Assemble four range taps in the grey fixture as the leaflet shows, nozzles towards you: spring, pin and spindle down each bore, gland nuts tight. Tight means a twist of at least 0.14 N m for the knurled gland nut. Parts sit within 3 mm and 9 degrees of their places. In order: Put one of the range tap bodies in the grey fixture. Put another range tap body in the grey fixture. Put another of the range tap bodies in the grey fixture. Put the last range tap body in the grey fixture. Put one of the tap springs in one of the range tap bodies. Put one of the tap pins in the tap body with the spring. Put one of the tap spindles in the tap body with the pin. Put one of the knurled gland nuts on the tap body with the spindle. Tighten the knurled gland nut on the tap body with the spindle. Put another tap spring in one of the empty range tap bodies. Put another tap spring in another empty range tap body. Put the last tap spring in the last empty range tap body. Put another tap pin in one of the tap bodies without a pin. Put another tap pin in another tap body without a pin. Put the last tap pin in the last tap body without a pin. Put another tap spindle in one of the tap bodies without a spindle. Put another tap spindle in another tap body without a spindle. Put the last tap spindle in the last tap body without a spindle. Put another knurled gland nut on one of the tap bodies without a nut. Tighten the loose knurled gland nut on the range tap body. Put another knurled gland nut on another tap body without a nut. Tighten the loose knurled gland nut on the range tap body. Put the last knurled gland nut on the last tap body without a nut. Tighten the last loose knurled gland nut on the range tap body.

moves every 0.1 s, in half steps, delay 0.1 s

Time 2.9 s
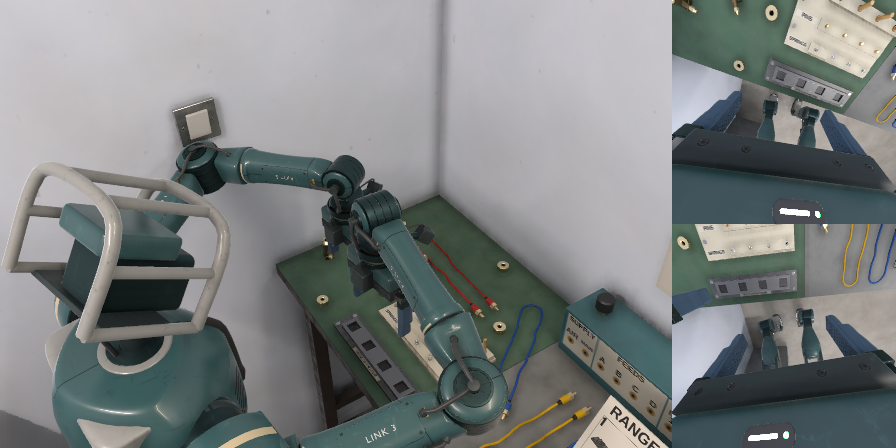C540 R504711440500600501560501420110e530679374 L492724484501600501559500419110e422678512

hold
B501498498
B504493494
B508487488
B512480482
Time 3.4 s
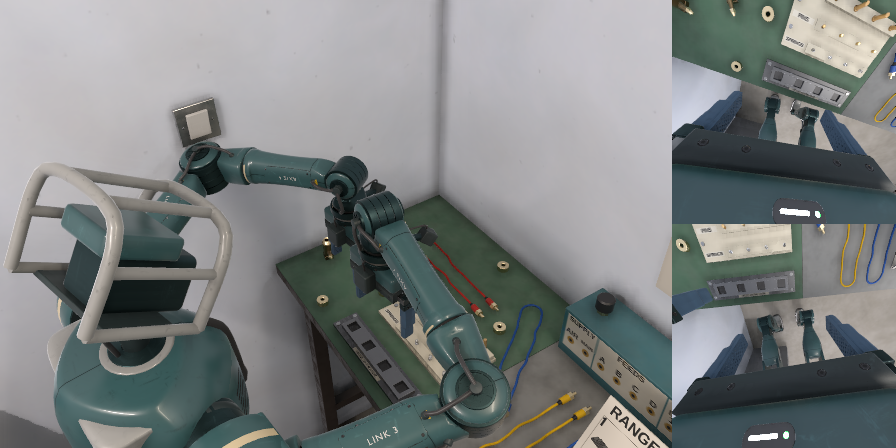C540 R506711438500600501559501419110e531679372 L494724483501600501558500418110e424678511

B516474477
B519469473
B520466470
B521464468
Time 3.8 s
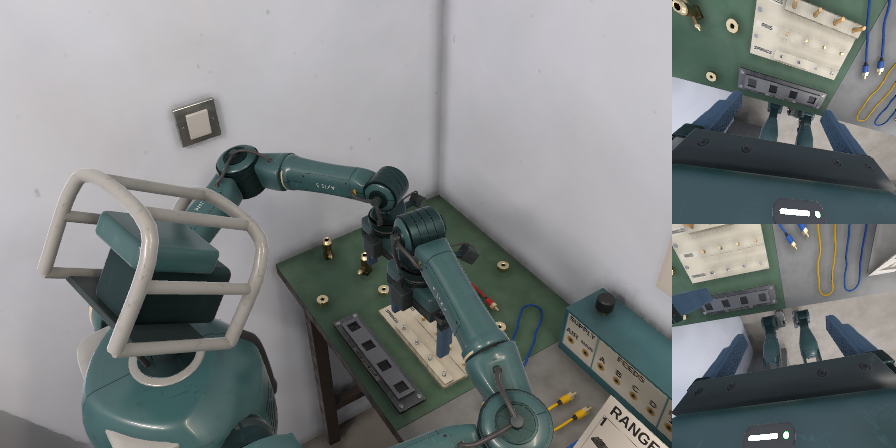C540 R522711426500600501553501415110e541679360 L513724471501600501552500415110e443678506

B521464468
B520465469
B519468472
B516472475
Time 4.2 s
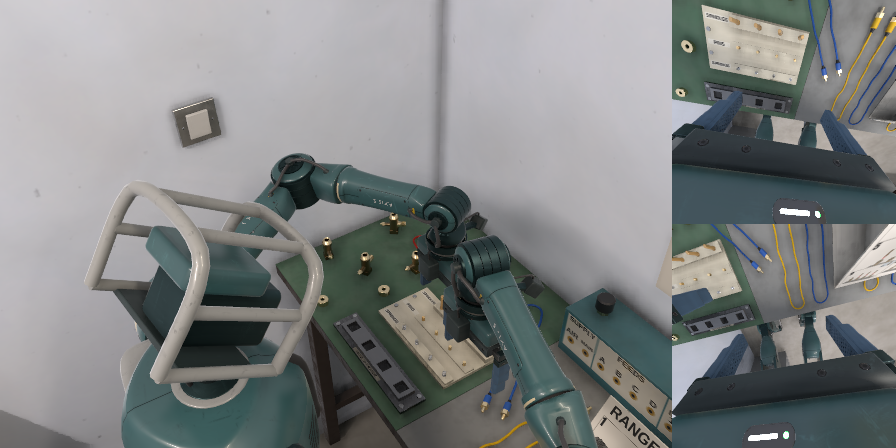C540 R541711409500600501545501411110e554679341 L536724454501600501544500410110e470678495

B514477479
B510483485
B506490491
hold
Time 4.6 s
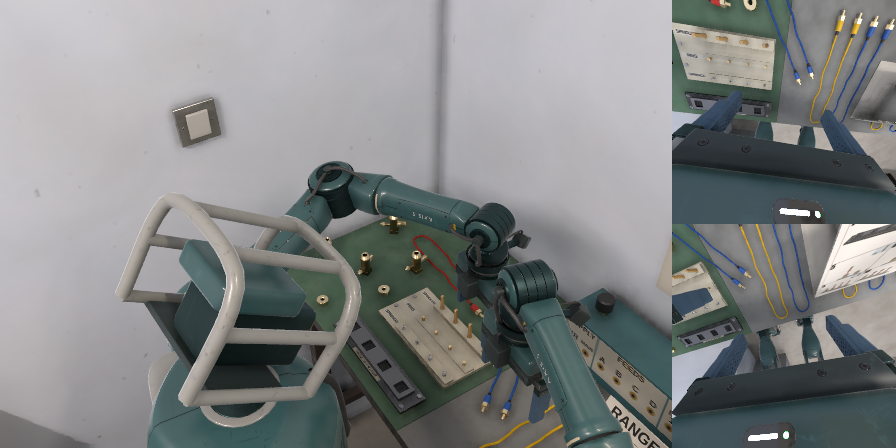C540 R552711397500600501540501408110e561679328 L549724443501600501539500408110e487678486

hold
hold
hold
hold
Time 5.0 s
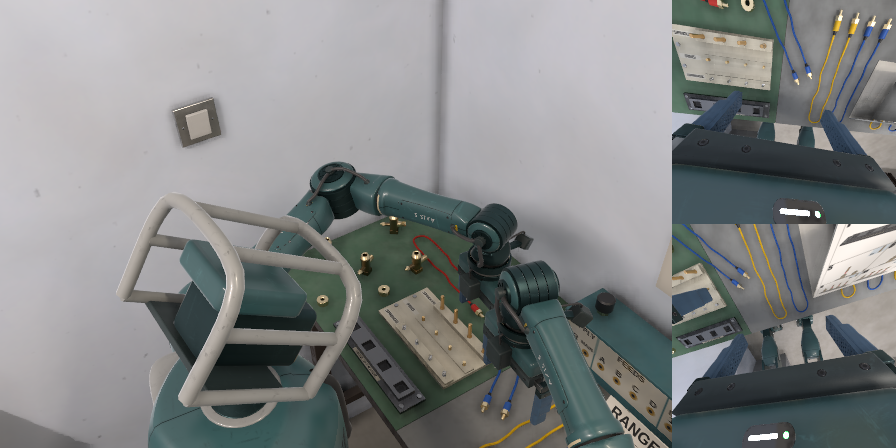C540 R551711397500600501540501408110e562679327 L549724443501600501539500408110e488678486

E504501
E523507
E552515
E579523
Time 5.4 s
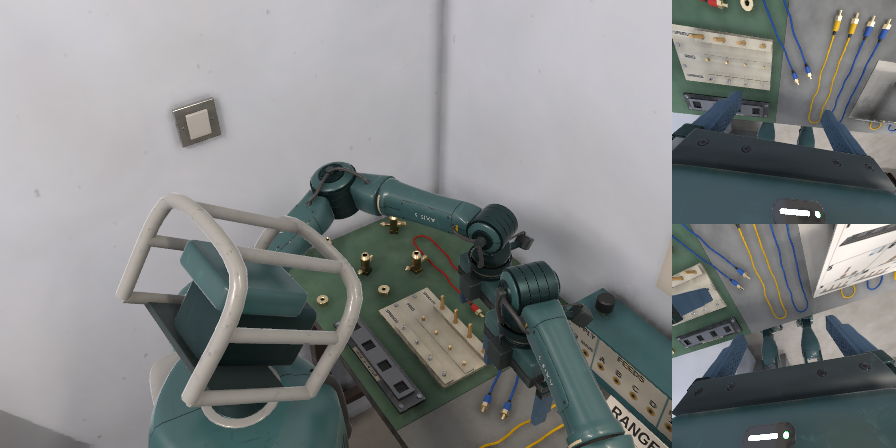C540 R552711397500600501540501408110e562679326 L549724443501600501539500408110e488678486

E589526
E575522
hold
hold
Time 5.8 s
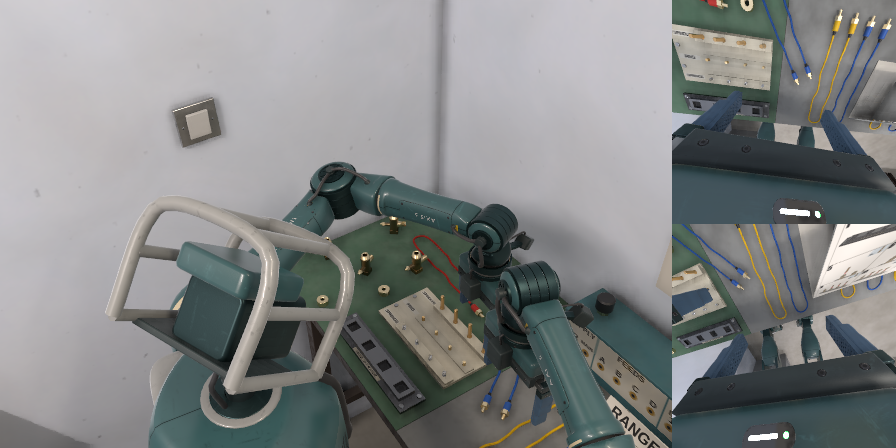C540 R552711397500600501540501408110e562679326 L549724443501600501539500408110e488678486

hold
hold
hold
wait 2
L488488522500498500460
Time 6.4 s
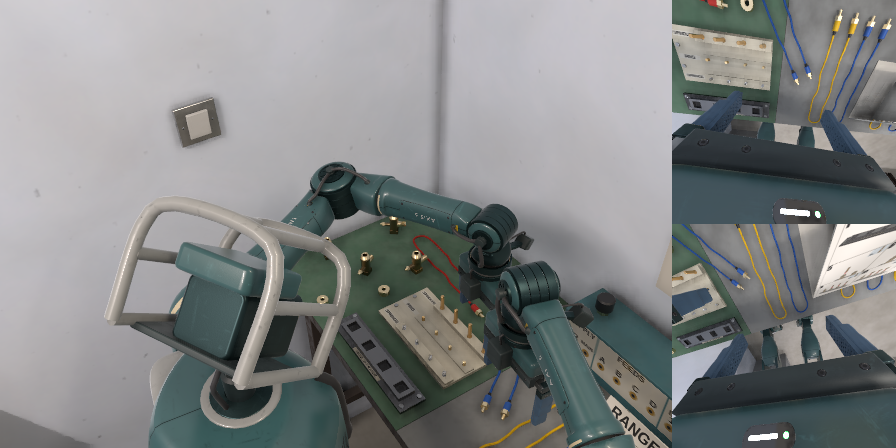C540 R552711397500600501540501408110e562679326 L549724443501600501539500408110e488678486

L474480545500494500460
L459488570500488500460
L450506583500484500460
L448518590500482500460
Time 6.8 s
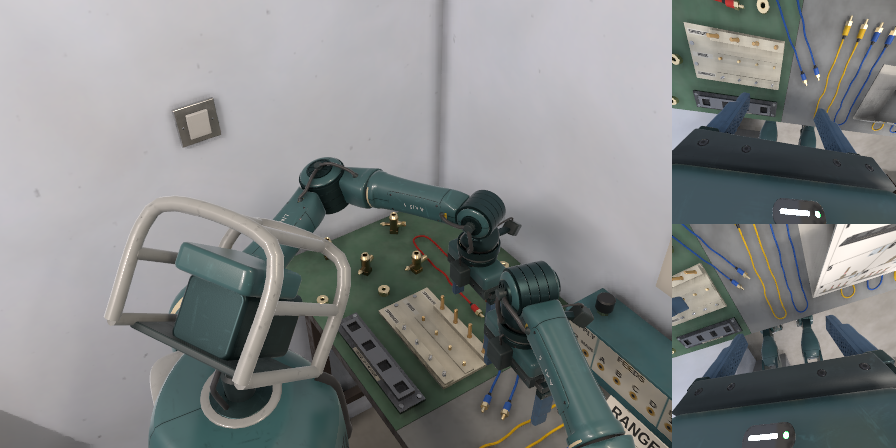C540 R552711397500600501540501408110e562679326 L544722451501600501543500410086e482678491

L449522591500478500460
L449524591501476502468
L448528590501474502500
L449532588500474500500e422514523
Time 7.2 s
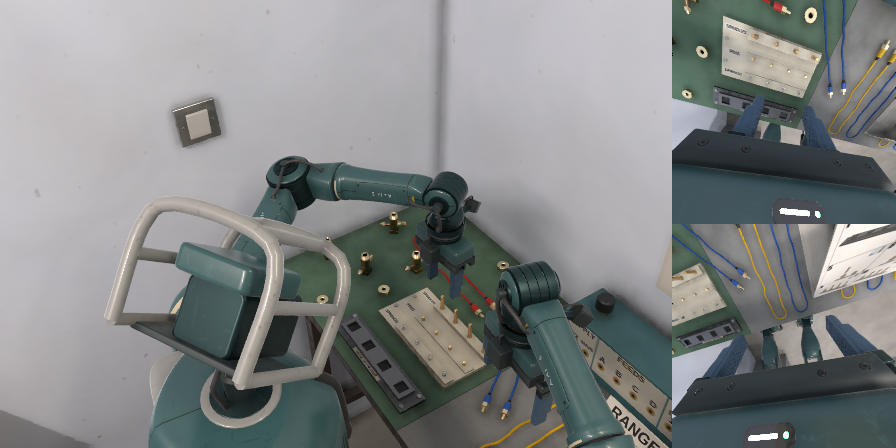C540 R552711397500600501540501408110e562679326 L533726470501600501556500417050e465682499

L450532590500472500500
L450530590500472500500
L449534588501472502500
L450534586501472502500
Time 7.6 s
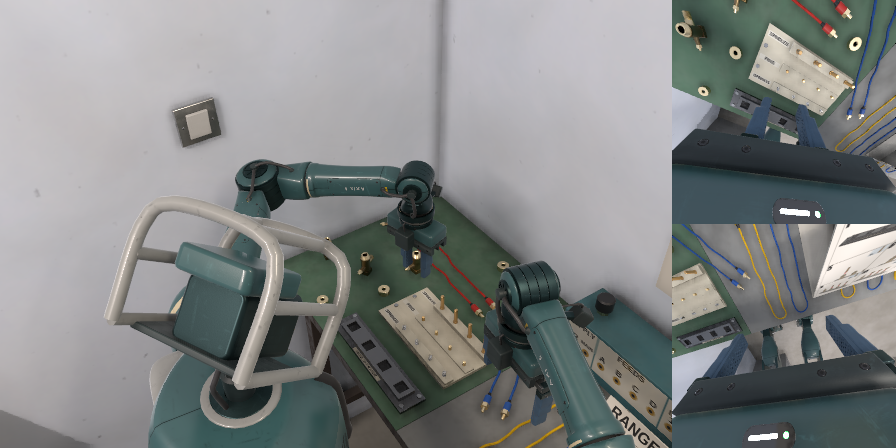C540 R552711397500600501540501408110e562679326 L522733489501600501571500430036e449686503

L451536587500472500500
L451536587500474500500
L450538586500474500500
L452540585500476500500
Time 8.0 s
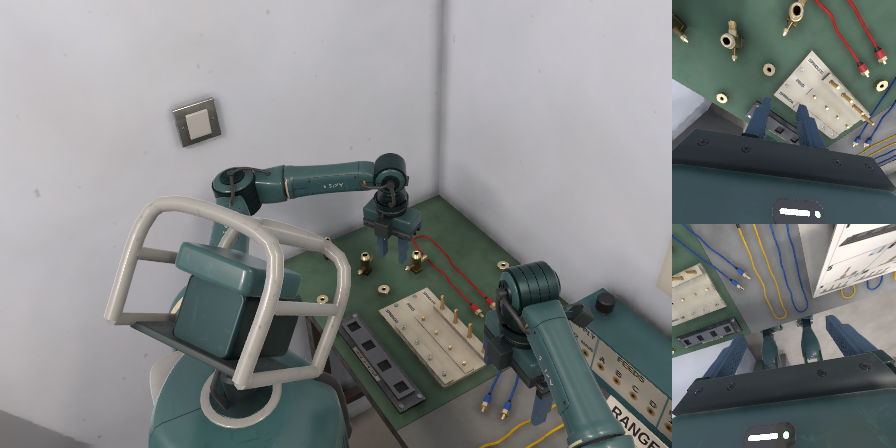C540 R552711397500600501540501408110e562679326 L512740507500600500584500446036e437689504

L453544584500478500500
L459548578503482501500
L464548567503486501500
L475544546
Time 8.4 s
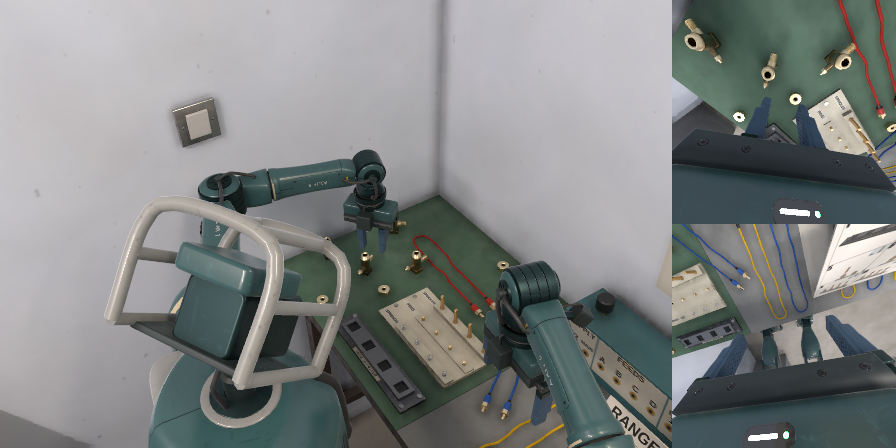C540 R552711397500600501540501408110e562679326 L502749524500600501592500460036e430692503

L484536527500496500500
L493522511
hold
hold
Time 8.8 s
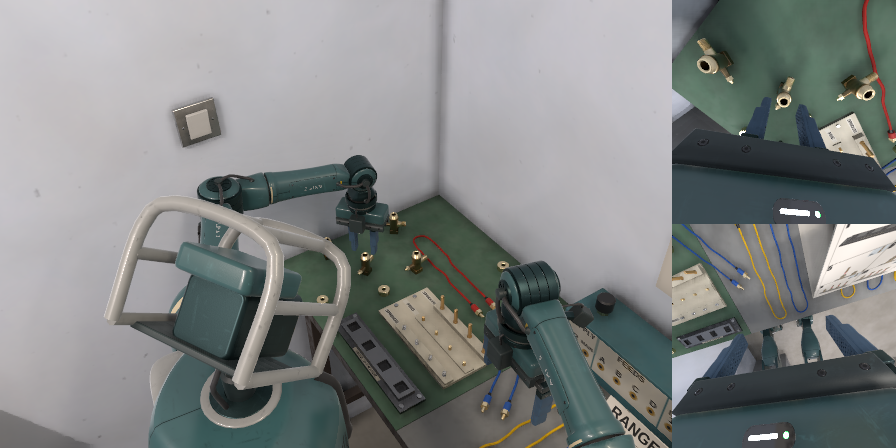C540 R552711397500600501540501408110e562679326 L498757531500600501593500464036e429693503

hold
L503508501
L503516501
L500520500
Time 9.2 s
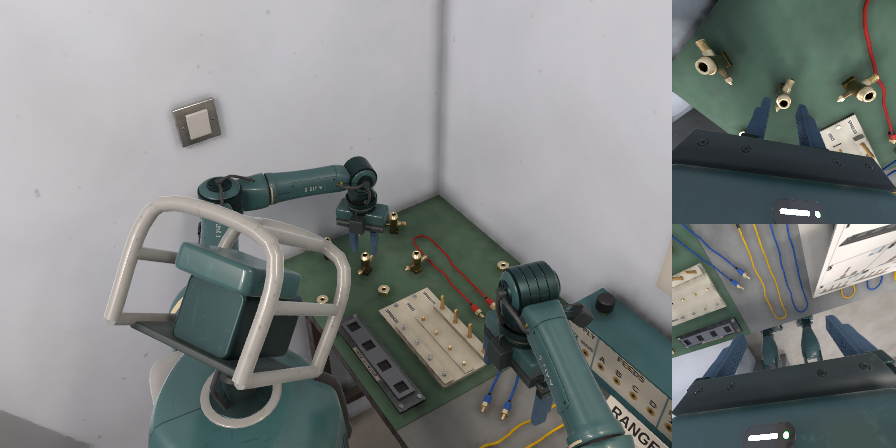C540 R552711397500600501540501408110e562679326 L498758531500600501593500463036e429693503

L500518500
L500514500
L500508500
hold
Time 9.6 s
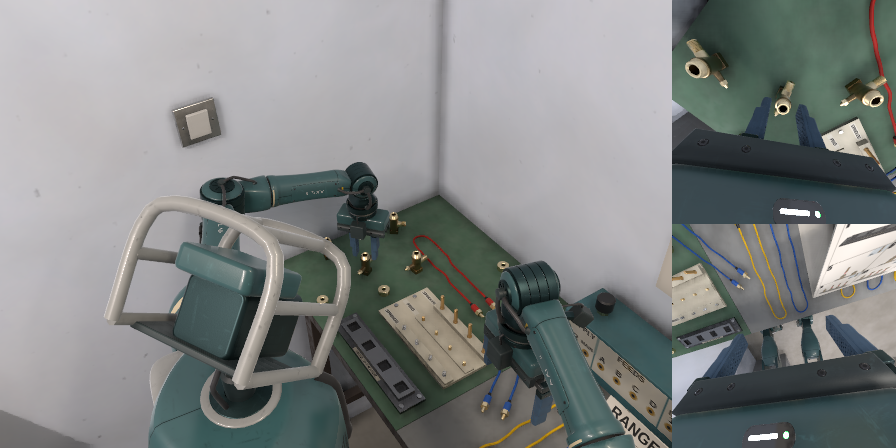C540 R552711397500600501540501408110e562679326 L498761531500600501593500463036e430694503

hold
L500500500500500500473
hold
hold
hold
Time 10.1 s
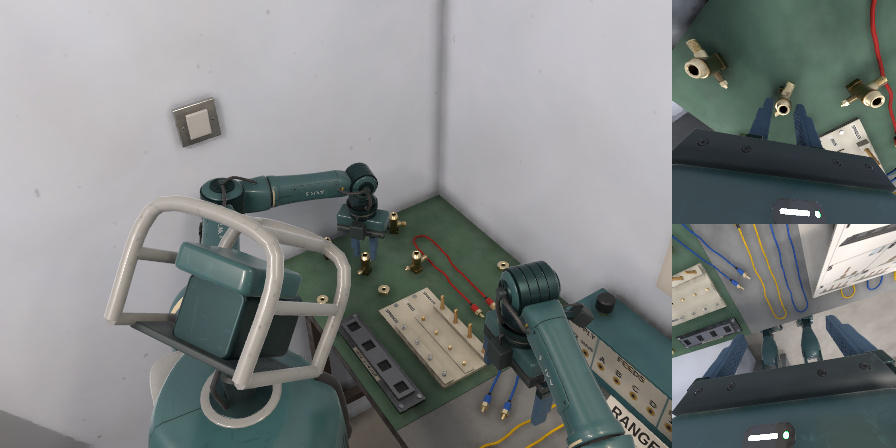C540 R552711397500600501540501408110e562679326 L498762531500600501593500463025e430694503

hold
hold
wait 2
L500480481500502500500
L500462458500506500500
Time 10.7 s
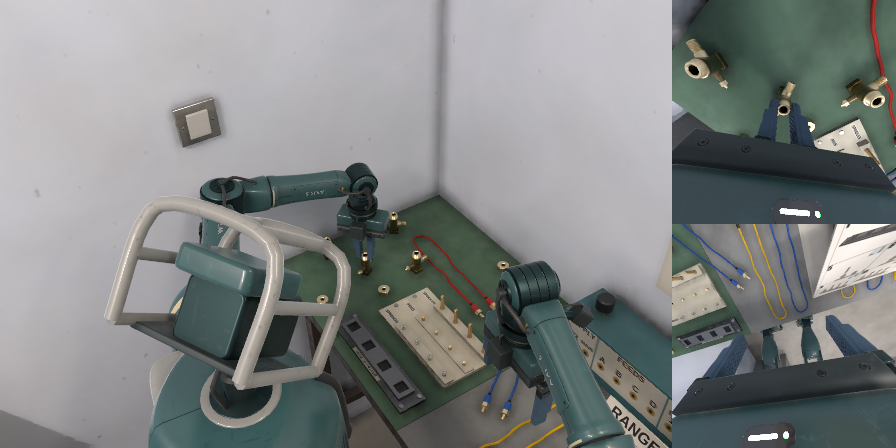C540 R552711397500600501540501408110e562679326 L498762531500600501593500463017e430694503

L499458430502514499500
L498466409500520500500
L498474400498526501500
L499480397498528501500
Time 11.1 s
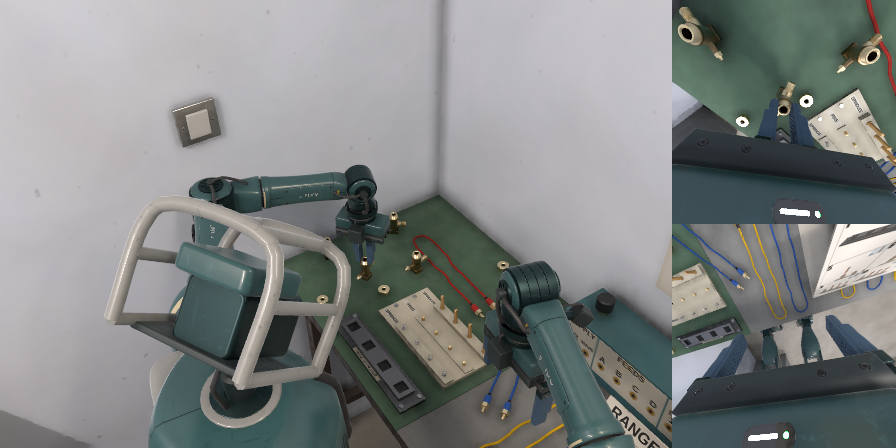C540 R552711397500600501540501408110e562679326 L498754518500600502589501455017e425693502

L498486395498530501500
L498490395498530501500
Re499500498 L498490395497530499500e508492502
L498492395497528499500
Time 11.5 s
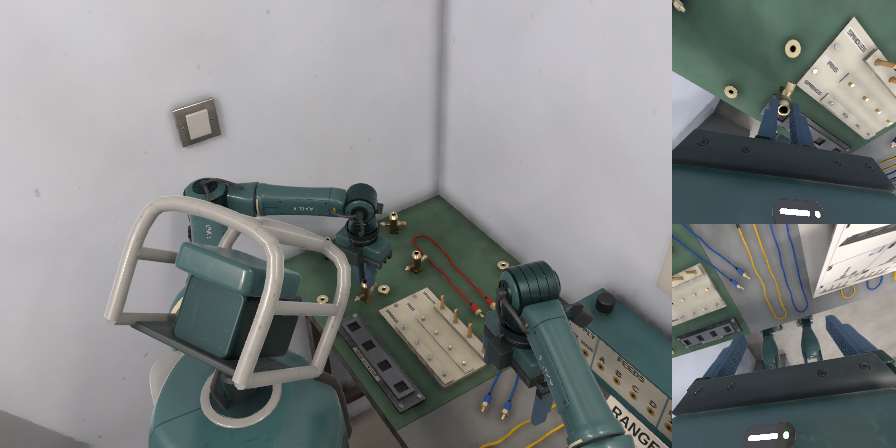C540 R552711397500600501540501408110e562679326 L498751497500600501578501438017e423693502

L499498401500522500500
L497506412500518500500
L498516437498510501500
L500522462498504501500
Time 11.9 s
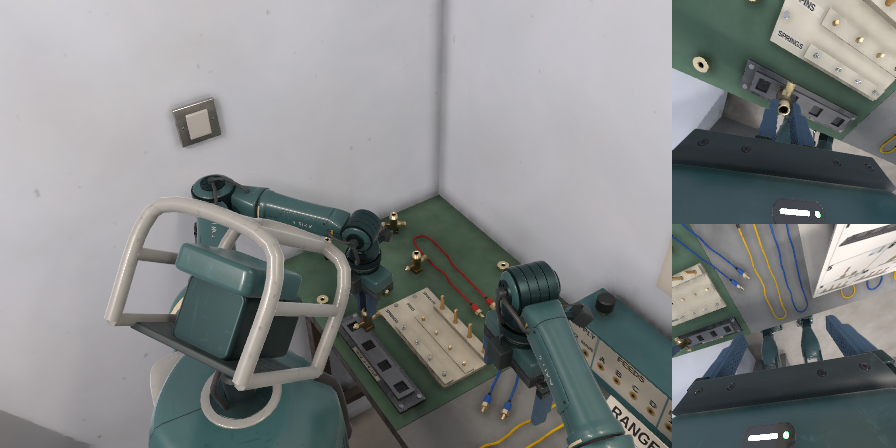C540 R552711397500600501540501408110e562679326 L497751476500600501566501425017e428692503

L500516486
hold
hold
hold
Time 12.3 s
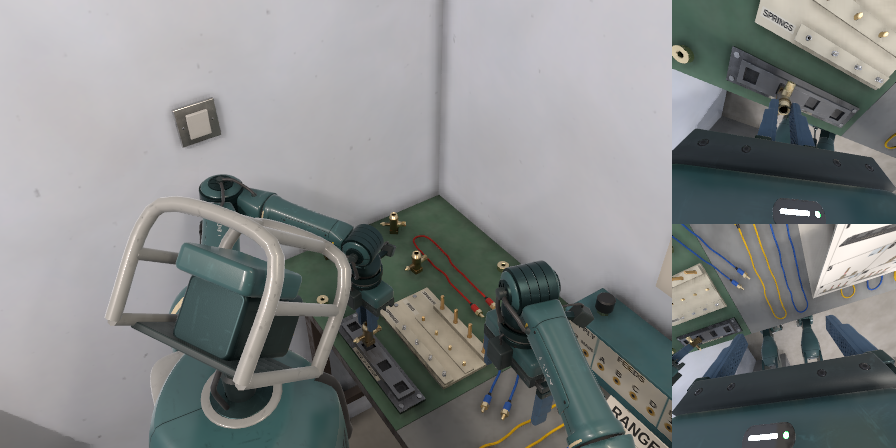C540 R552711397500600501540501408110e562679326 L497754471500600501565501424017e430692503

hold
L500502500500502500500
L499506498500504500500
L499510498500504500500
L500510500
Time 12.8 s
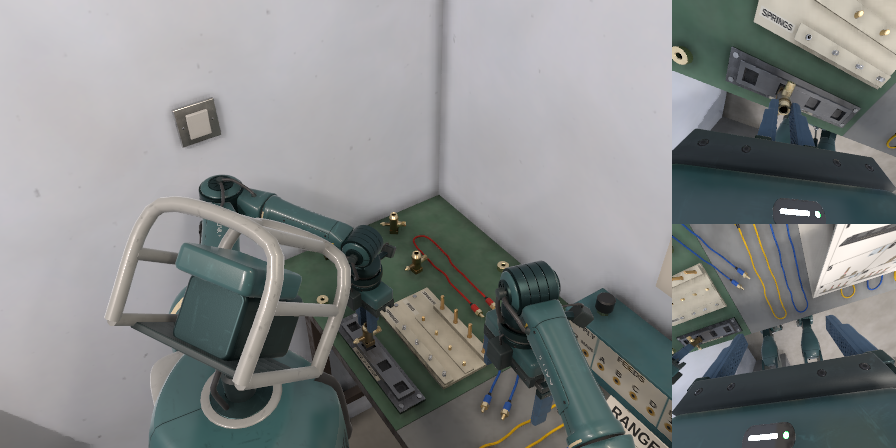C540 R552711397500600501540501408110e562679326 L497755471500600501564500423017e430692503

L500510500
L500508500
L500508500
L500510500
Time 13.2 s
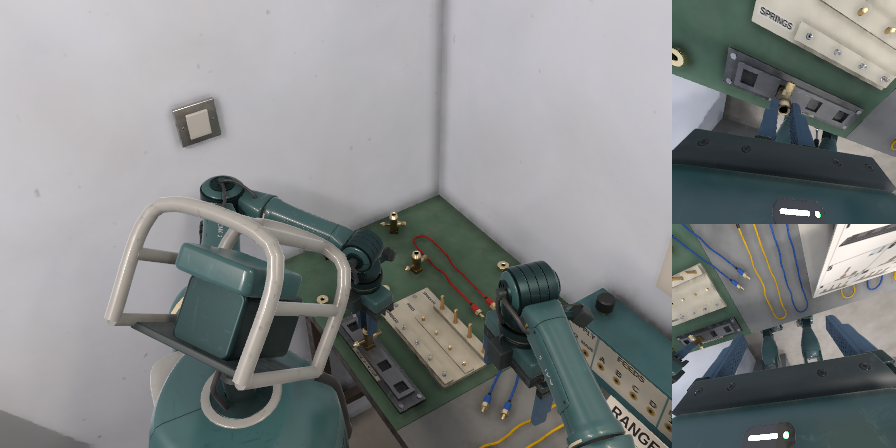C540 R552711397500600501540501408110e562679326 L497757471500600501563501423017e431693503

L500510500
L500510500
L500508500
L500508500
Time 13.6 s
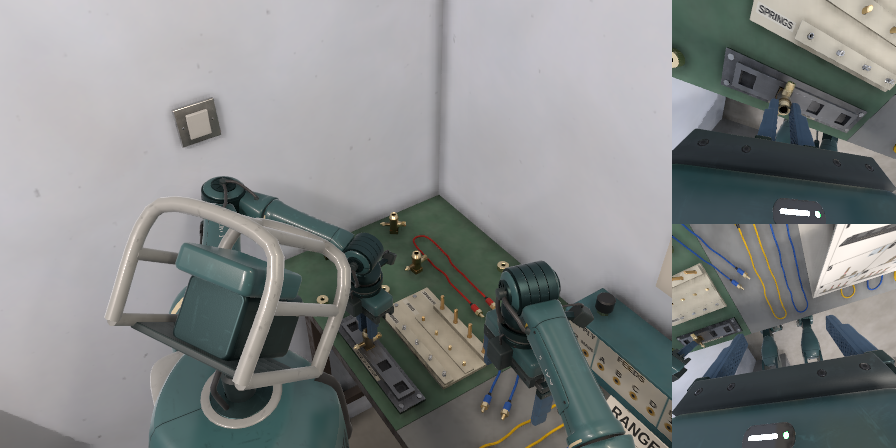C540 R552711397500600501540501408110e562679326 L497760471500600501563501423017e431693503

L500510500
L500500500
hold
hold
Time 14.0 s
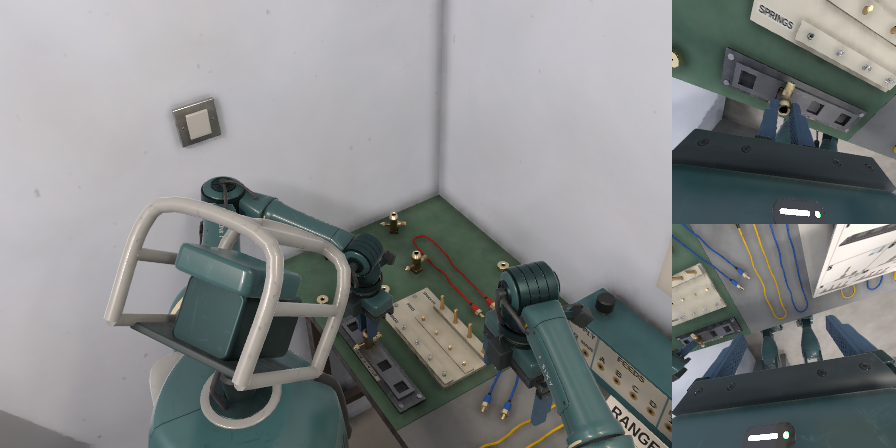C540 R552711397500600501540501408110e562679326 L497760471500600501563501423017e431693503

hold
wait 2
L500500500500500500515
L500500500500502500511
hold
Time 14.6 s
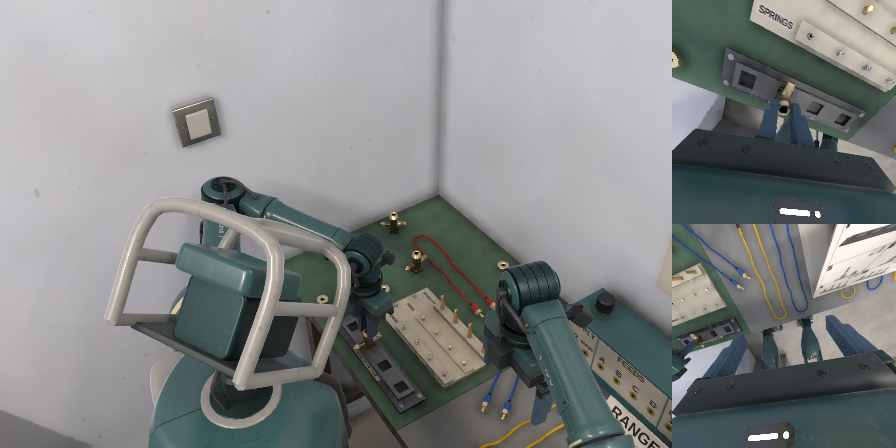C540 R552711397500600501540501408110e562679326 L497760471500600501563501423017e431693503

L498500501500500500500
hold
hold
L501494502500500500508
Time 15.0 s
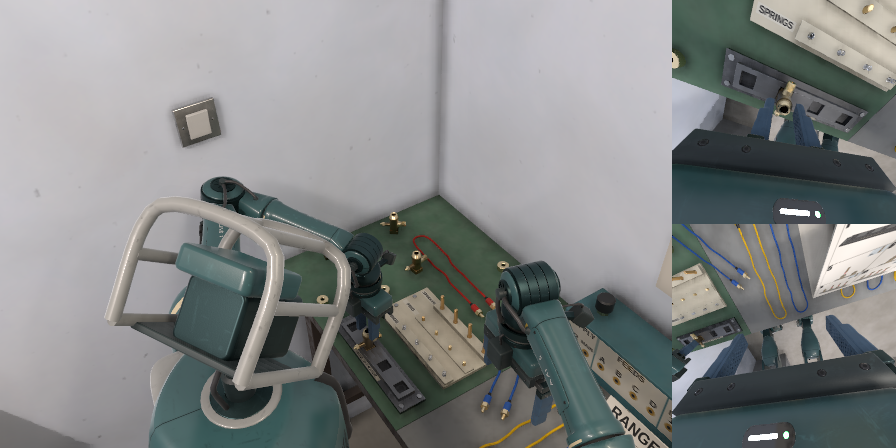C540 R552711397500600501540501408110e562679326 L497760472500600501563501422028e430693503

L504476507
L512460519500496500500
L526460545500490500500
L540470572500486500500
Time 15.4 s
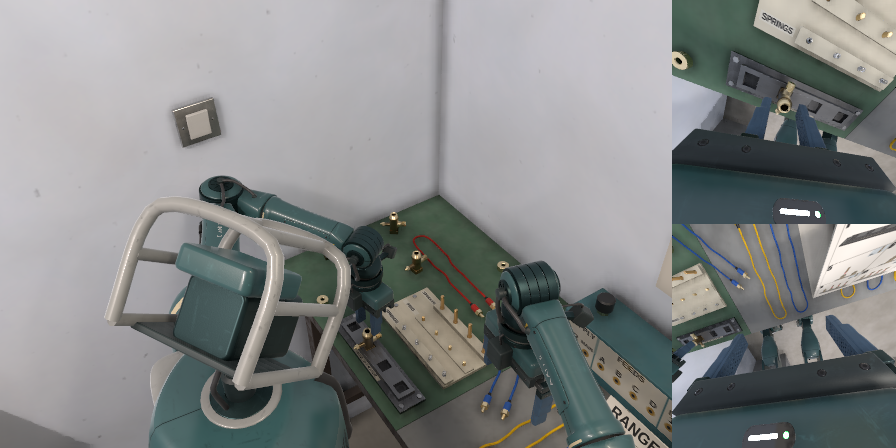C540 R552711397500600501540501408110e562679326 L498755473500600501564500423036e430693503

L547484586500480500500
L549492590500476500500
L549496590502474499500
L547496591502474499500
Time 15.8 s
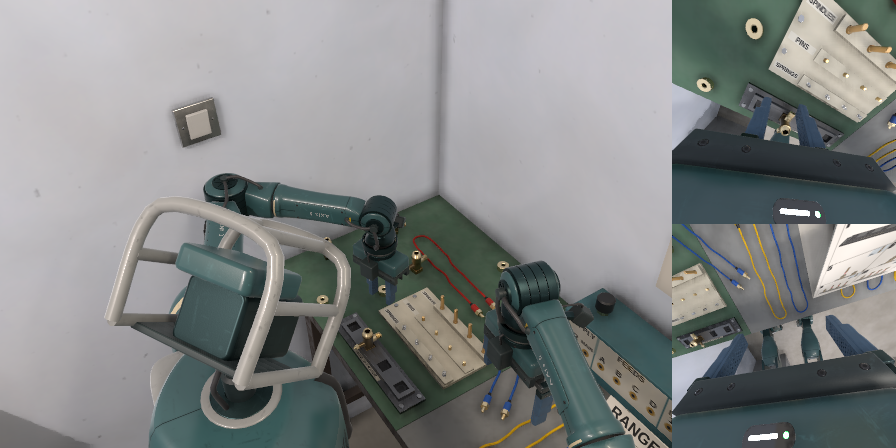C540 R552711397500600501540501408110e562679326 L507751490500600500574500432036e434692503

L546500589502472499500
L547502591502472499500e548494498
L547506591502474499500e554492497
L548510588502476499500
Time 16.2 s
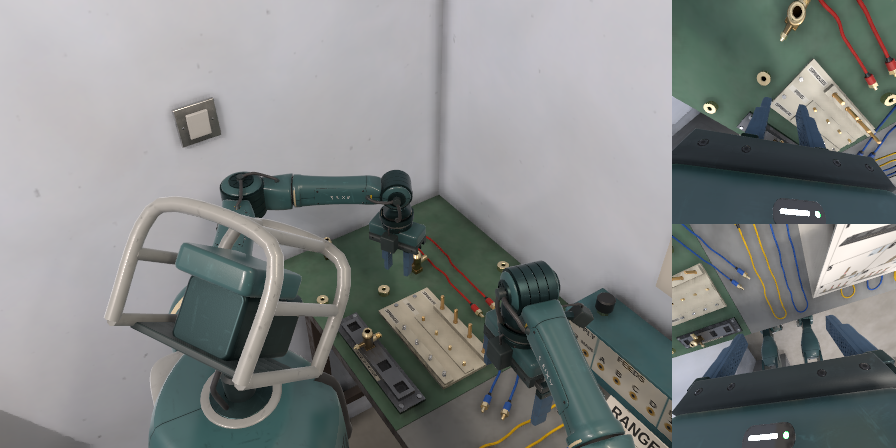C540 R552711397500600501540501408110e562679326 L517750509500600500585500448036e442692504

L545516583502480499500
L540520572502484499500
L527524551
L516524530503496501500
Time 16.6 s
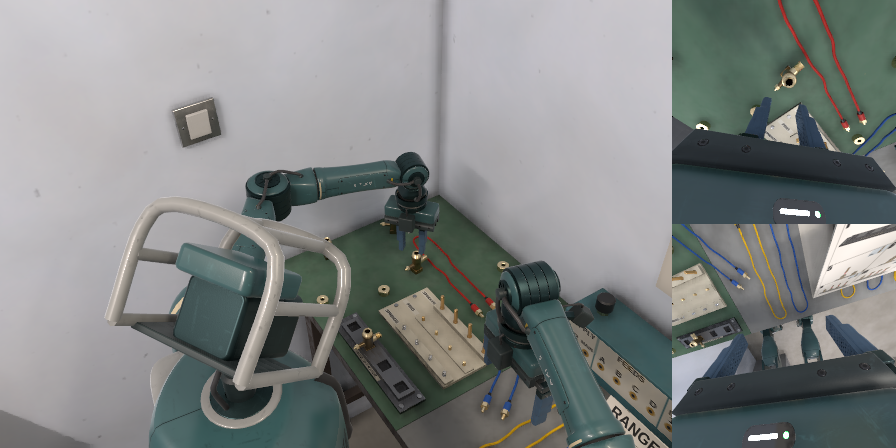C540 R552711397500600501540501408110e562679326 L526753526500600500592500462036e455692502

L506516513
hold
hold
hold
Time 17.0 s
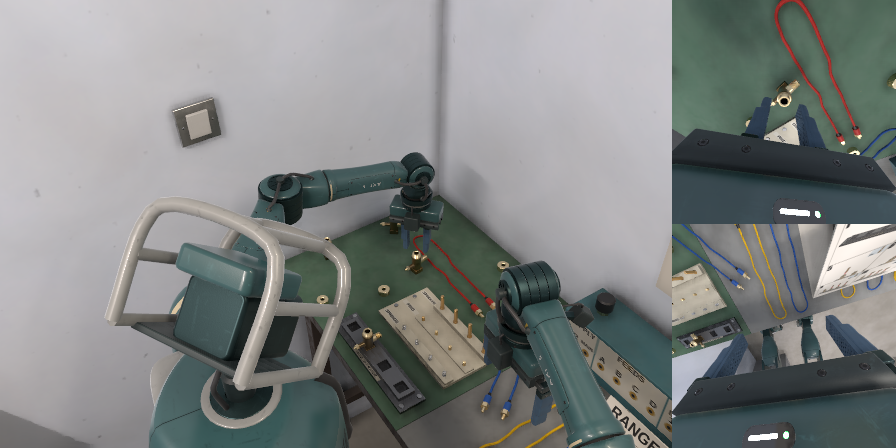C540 R552711397500600501540501408110e562679326 L528756530500600501593501463036e459693502

L503510501
L504518502
L501524502
L498522501
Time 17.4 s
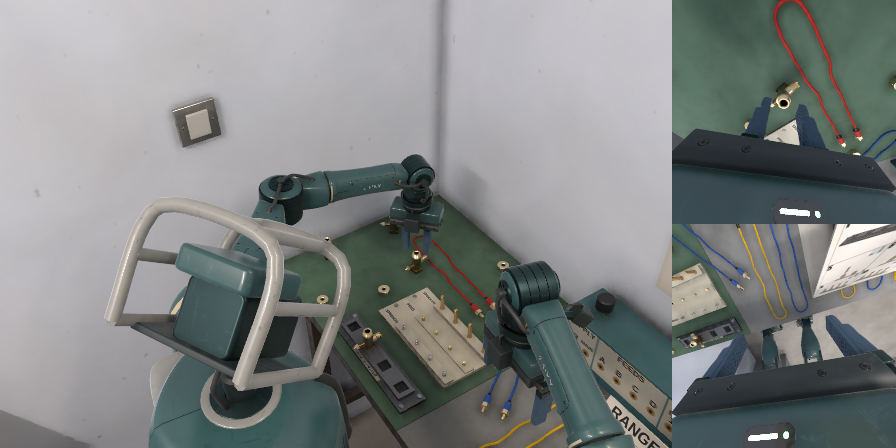C540 R552711397500600501540501408110e562679326 L528758530500600501593501463036e460694501

L500516500
L500508500499500498500
L500504500
hold
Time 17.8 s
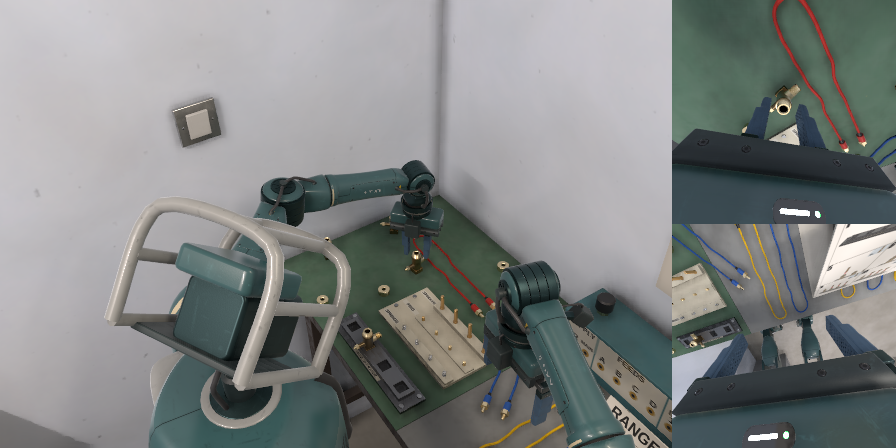C540 R552711397500600501540501408110e562679326 L528762530500600501593500463036e460695501

hold
L500500500500500500473
hold
hold
hold
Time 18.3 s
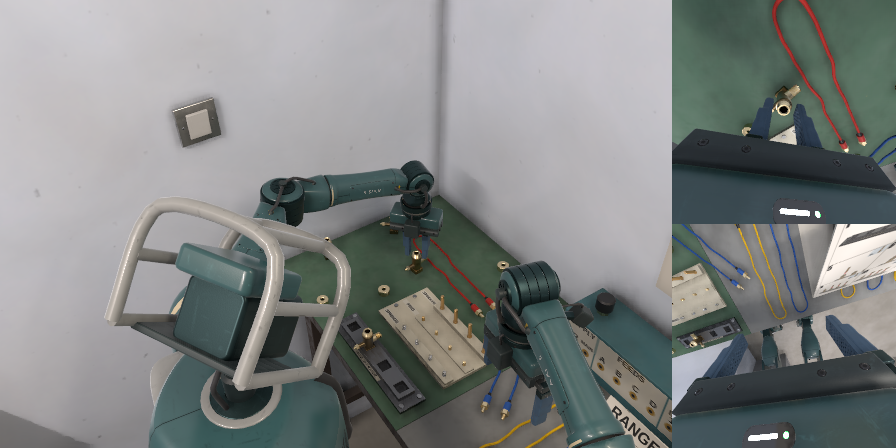C540 R552711397500600501540501408110e562679326 L528762530501600501593500463025e460695501

hold
hold
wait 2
L496480479
L490462454
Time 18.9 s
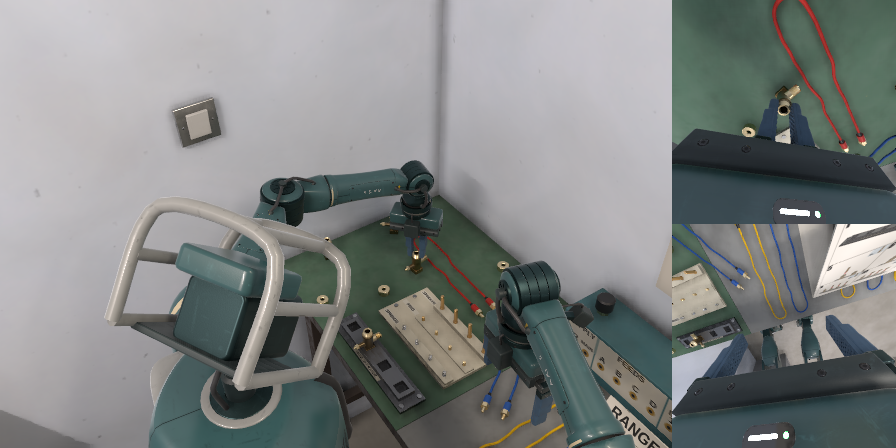C540 R552711397500600501540501408110e562679326 L528762530501600501593500463017e460695501

L487454426500502500500
L483462405
L481474394500504500500
L480482392
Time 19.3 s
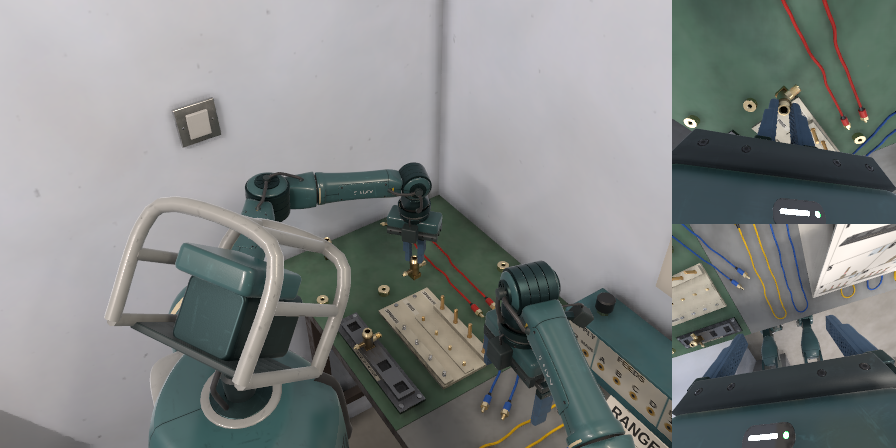C540 R552711397500600501540501408110e562679326 L525754516501600501593500462017e452692503

L479484391498504501500
L479486391498504501500
L479488391498506501500e497492499
L479490391e504490500
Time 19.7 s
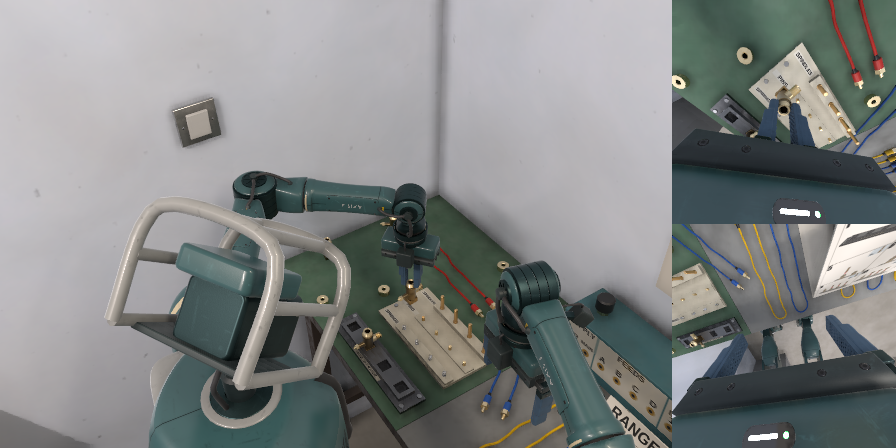C540 R552711397500600501540501408110e562679326 L521751493500600502592500460017e447692503

L480492390498504501500
L479494391500506500500
L479496391
L479500391498504501500
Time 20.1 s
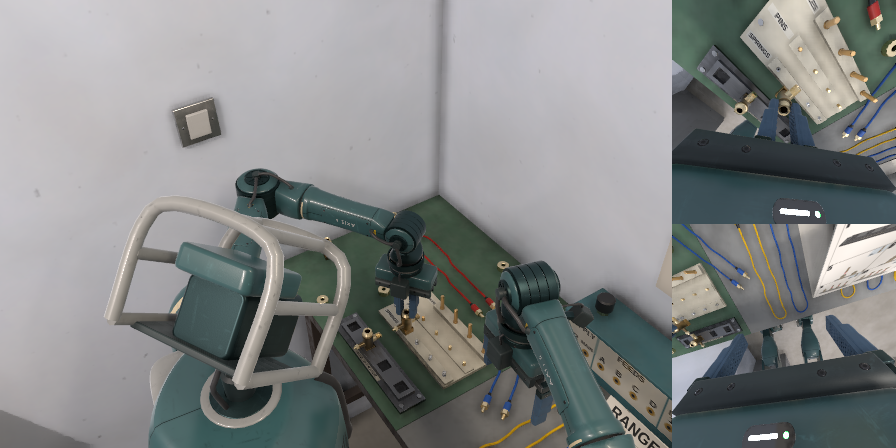C540 R552711397500600501540501408110e562679326 L517749471500600502590500456017e450690503

L480506397
L481514410e551500487
L487522435499502498500
L493524462
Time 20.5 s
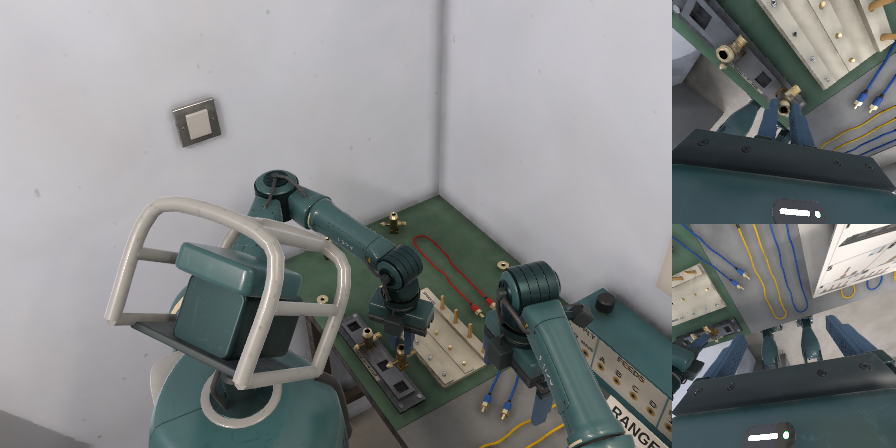C540 R552711397500600501540501408110e562680326 L513751449500600501589501455017e459691501

L498516485
L500506496
hold
hold
